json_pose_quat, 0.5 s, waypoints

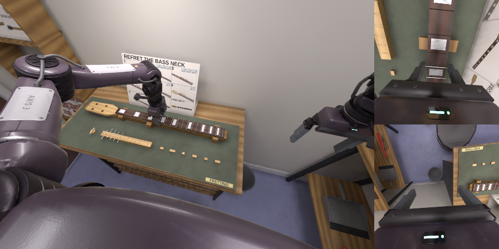R 421 -292 304, 0 0 -100, 0 100 0, 110. L 543 288 69, 0 0 -100, 100 1 0, 59. Base. Head 16 54. Camera 127 19 679, 56 16 -82, 27 -96 0
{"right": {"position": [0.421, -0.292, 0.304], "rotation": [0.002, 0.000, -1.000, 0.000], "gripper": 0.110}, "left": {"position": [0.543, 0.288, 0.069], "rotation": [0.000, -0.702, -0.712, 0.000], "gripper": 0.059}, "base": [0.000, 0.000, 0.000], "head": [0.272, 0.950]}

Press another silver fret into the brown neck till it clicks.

{"right": {"position": [0.419, -0.293, 0.304], "rotation": [0.001, 0.000, -1.000, 0.000]}, "left": {"position": [0.542, 0.288, 0.071], "rotation": [-0.002, -0.703, -0.711, -0.004], "gripper": 0.074}, "base": [0.000, 0.000, 0.001]}
